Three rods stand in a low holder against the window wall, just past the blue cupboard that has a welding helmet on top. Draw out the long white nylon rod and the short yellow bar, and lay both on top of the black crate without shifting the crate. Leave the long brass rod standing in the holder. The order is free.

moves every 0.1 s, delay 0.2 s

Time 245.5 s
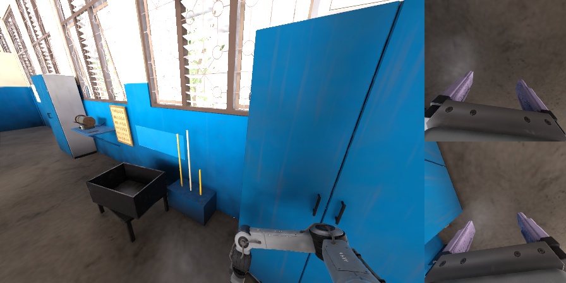C521 R533722345500600500446500416094e599624329 L461720272500600500446500416094e486669185 E442520

hold
B501500499
B504501496
B509503492
B514504488
B518505483
B521507479
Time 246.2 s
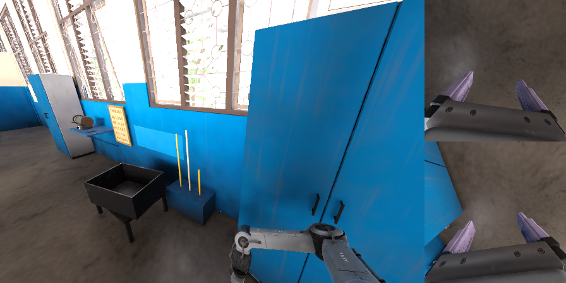C521 R533722345500600500446500416094e599624329 L462720272500600500446500416094e486669185 E442520

B525508476
B530509473
B534509469
B538510465
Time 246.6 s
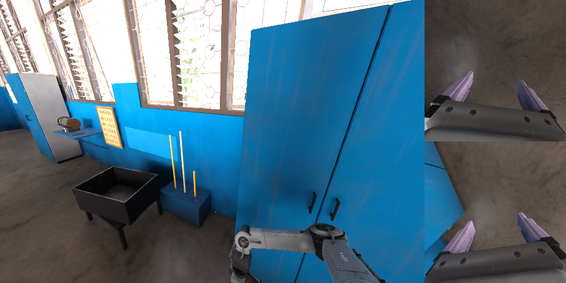C522 R533722345500600500446500416094e599624330 L462720272500600500446500416094e486669185 E442520

B542511461
B545512458
B548513455
B551514452
